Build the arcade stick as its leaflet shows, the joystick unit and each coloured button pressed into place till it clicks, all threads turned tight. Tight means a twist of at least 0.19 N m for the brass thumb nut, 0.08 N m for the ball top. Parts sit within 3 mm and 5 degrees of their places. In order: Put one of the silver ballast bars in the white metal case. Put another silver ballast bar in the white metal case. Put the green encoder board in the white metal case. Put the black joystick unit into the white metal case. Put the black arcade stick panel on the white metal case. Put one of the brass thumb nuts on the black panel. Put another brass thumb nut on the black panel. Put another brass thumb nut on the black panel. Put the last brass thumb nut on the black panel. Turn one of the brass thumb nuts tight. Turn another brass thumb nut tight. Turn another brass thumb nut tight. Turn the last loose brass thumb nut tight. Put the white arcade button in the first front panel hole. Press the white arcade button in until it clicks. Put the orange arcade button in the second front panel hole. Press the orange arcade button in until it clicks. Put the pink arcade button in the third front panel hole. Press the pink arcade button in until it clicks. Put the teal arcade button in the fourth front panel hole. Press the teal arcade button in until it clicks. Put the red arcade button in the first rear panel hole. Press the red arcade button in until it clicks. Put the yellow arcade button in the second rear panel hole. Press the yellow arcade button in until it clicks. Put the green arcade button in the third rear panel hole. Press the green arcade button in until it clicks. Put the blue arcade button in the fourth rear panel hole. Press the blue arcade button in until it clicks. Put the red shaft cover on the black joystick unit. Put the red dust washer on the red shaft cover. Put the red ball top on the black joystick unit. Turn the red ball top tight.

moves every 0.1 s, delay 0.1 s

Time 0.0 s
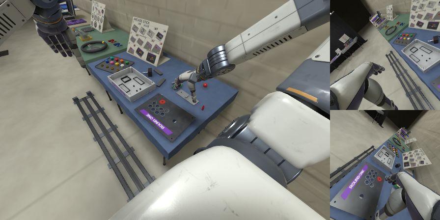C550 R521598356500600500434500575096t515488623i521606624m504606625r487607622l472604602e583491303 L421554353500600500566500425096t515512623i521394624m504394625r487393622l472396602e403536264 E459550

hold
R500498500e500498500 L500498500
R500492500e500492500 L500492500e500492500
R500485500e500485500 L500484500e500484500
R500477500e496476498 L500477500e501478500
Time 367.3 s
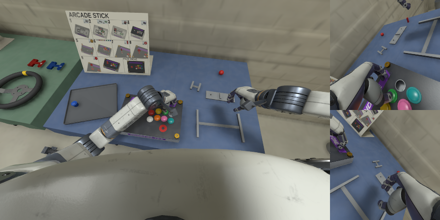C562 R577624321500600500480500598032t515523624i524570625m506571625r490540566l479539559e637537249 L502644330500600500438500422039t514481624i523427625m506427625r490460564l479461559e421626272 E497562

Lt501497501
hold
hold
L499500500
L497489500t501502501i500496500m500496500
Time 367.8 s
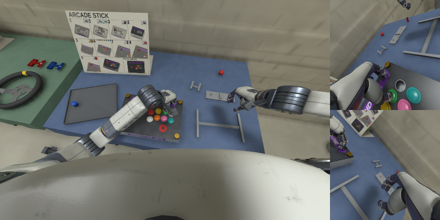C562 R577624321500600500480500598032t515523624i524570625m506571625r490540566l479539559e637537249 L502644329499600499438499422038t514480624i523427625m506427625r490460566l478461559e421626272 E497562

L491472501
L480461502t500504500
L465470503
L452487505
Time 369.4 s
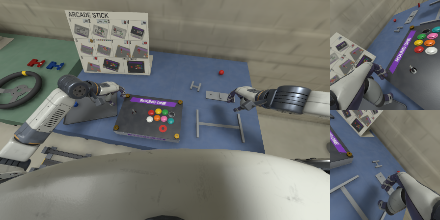C562 R577624321500600500480500598032t515523624i524570625m506571625r490540566l479539559e637536248 L429637336500600500438500422046t515484624i524423625m506423625r490460566l478461559e372600247 E497562

L444506506
L444506505
L444505506
L444506505
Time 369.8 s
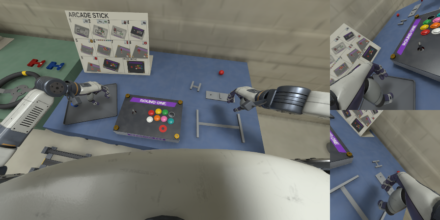C562 R577624321500600500480500598032t515523624i524570625m506571625r490540566l479539559e637537248 L409639338500600500438500422046t515484624i524423625m506423625r490460566l478461559e368595243 E497562

L445506506
L445506506
L444505506
L444505505
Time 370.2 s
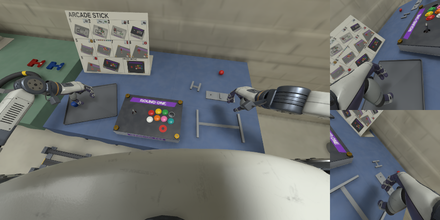C562 R577624321500600500480500598032t515523624i524570625m506571625r490540566l479539559e637537248 L387642340500600500438500422046t515484624i524423625m506423625r490460566l478461559e366591242 E497562

L446506505
L449507506
L464511504
L479515502
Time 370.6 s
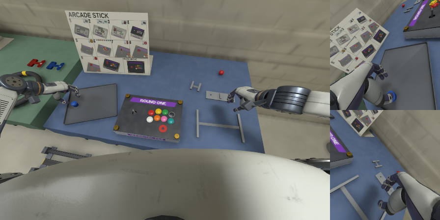C562 R577624321500600500480500598032t515523624i524570625m506571625r490540566l479539559e637537248 L365644342501600500438500422046t515484624i524423625m506423625r490460566l478461559e367591247 E497562

L493512501
hold
L500500500
hold
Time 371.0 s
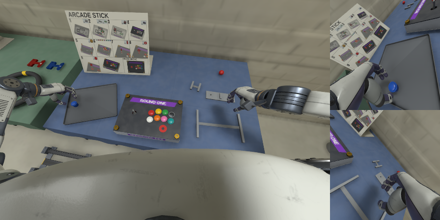C562 R577624321500600500480500598032t515523624i524570625m506571625r490540566l479539559e637537248 L359648343500600500438500422046t515484624i524423625m506423625r490460566l478461559e368593250 E497562

hold
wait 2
L501510499
L501519498
L501523499
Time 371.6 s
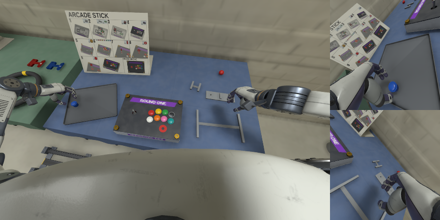C562 R577624321500600500480500598032t515523624i524570625m506571625r490540566l479539559e637537248 L359649343500600500438500422046t515484624i524423625m506423625r490460566l478461559e369593250 E497562

L500520500
L500513500
hold
hold
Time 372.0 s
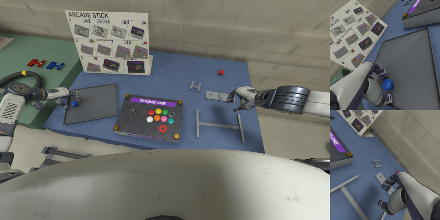C562 R577624321500600500480500598032t515523624i524570625m506571625r490540566l479539559e637537248 L360657342500600500438500422046t515484624i524423625m506423625r490460566l478461559e371596251 E497562

Lt500494500i500506500m500505500
Lt500497500i500503500m500503500
Lt500494500r500500499
Li500504500m500504500r500500501
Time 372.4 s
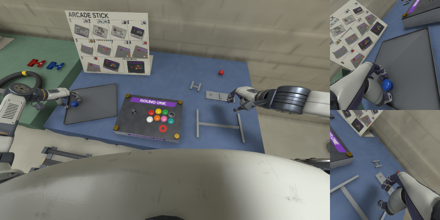C562 R577624321500600500480500598032t515523624i524570625m506571625r490540566l479539559e637537248 L360657342500600500438500422039t515480624i524427625m506426625r490460566l478461559e371596251 E497562

Li500505500
Lt500497500m500504500r500500501
Lt500496500i500505500m500504500
Lm500504500
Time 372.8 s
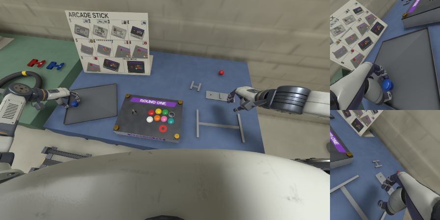C562 R577624321500600500480500598032t515523624i524570625m506571625r490540566l479539559e637537248 L360657342500600500438500422030t515476624i524431625m506431625r490460566l478461559e371596251 E497562

Lt500499500i500501500m500501500
Lt500493499i500502499m500502499r500500498l501500499
Lt501488497i499505498m500504498r500500497l501500497
Lt501486496i499506498m500505498r500500497
Lt501486497i499508499m500507498r500500497
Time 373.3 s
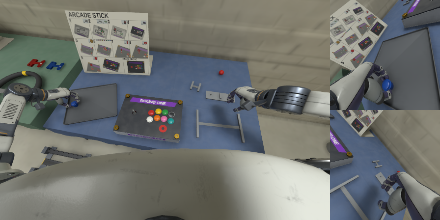C562 R577624321500600500480500598032t515523624i524570625m506571625r490540566l479539559e637537248 L360657342500600500438500422028t515475624i524432625m506432625r490460564l479461557e371596251 E497562

Lr500500497l500500498
Li499508498r500500497l501500498
Lr500500497l501499498
Li499507498r500500497l500499498
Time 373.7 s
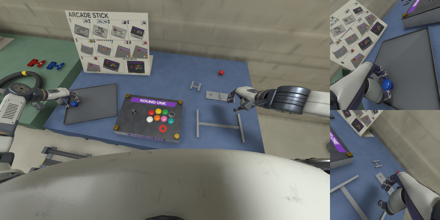C562 R577624321500600500480500598032t515523624i524570625m506571625r490540566l479539559e637537248 L360657342500600500438500422027t515475624i524433625m506432625r490460561l479461555e371596251 E497562

hold
L500494500r500499497l500500498
L500484500
L502469500l500499498
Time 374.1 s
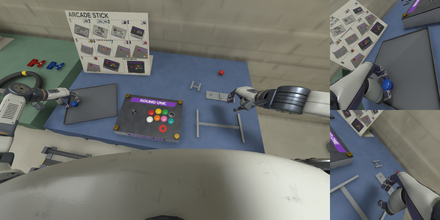C562 R577624321500600500480500598032t515523624i524570625m506571625r490540566l479539559e637537248 L360656342500600500438500421027t515475624i524433625m506432625r490460558l479460553e370595250 E497562

L506456499
L515450498r499499499
L528454496
L540466493
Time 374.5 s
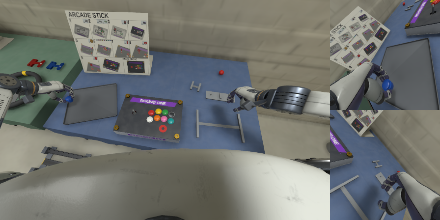C562 R577624321500600500480500598032t515523624i524570625m506571625r490540566l479539559e637537248 L364638342500600500438500421027t515475624i524433625m506432625r490459556l478459551e365588246 E497562

L550478492r500498499
L555490491e495492487
L557496492
L557499491
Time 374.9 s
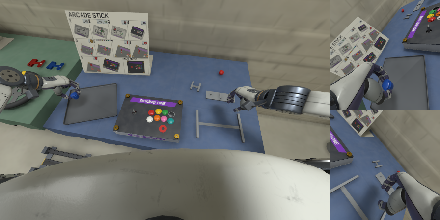C562 R577624321500600500480500598032t515523624i524570625m506571625r490540566l479539559e637537248 L384630339499600500438499421027t515475624i524433625m506432625r490457556l478459551e363585240 E497562

L558500491
L557500491
L557499492
L558499491
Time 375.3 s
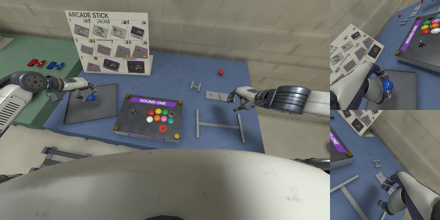C562 R577624321500600500480500598032t515523624i524570625m506571625r490540566l479539559e637536248 L404630336500600500438499421027t515475624i524433625m506432625r490457556l478459551e364587241 E497562

L557499491
L557499491
L557499492
L558499492
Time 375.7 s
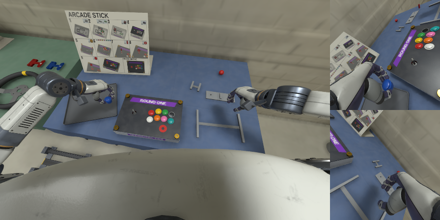C562 R577624321500600500480500598032t515523624i524570625m506571625r490540566l479539559e637536248 L430630332500600500438500421027t515474624i524433625m506432625r490457556l478459551e371598248 E497562

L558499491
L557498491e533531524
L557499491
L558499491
